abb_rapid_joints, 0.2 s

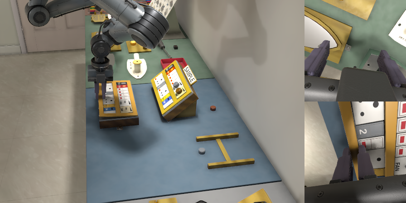R joints 57 32 -119 125 -65 -44 -87, 145 -143 65, -8 0 -100, 99 -6 -8, 15. L joints -25 1 14 131 0 -100 -5, 293 357 151, 10 14 -99, 14 -98 -12, 94. Torso joints 559. Base. Camera 80 -1340 789, 19 82 -54, 97 -23 0
T_ROB_R: MoveAbsJ [57.2,32.1,-118.9,124.9,-64.9,-44.4,-87.4], vmax, fine, tool0;
T_ROB_R: g_MoveTo 15.1;
T_ROB_L: MoveAbsJ [-25.0,0.7,14.3,131.1,0.4,-99.7,-5.2], vmax, fine, tool0;
T_ROB_L: g_MoveTo 93.6;
Set_torso [559.4];
Set_base [0.0,0.0,0.0];

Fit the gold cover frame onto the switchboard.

T_ROB_R: MoveAbsJ [57.0,32.3,-119.1,125.0,-64.4,-45.2,-87.7], vmax, fine, tool0;
T_ROB_R: g_MoveTo 6.8;
Set_base [-0.1,0.0,0.0];
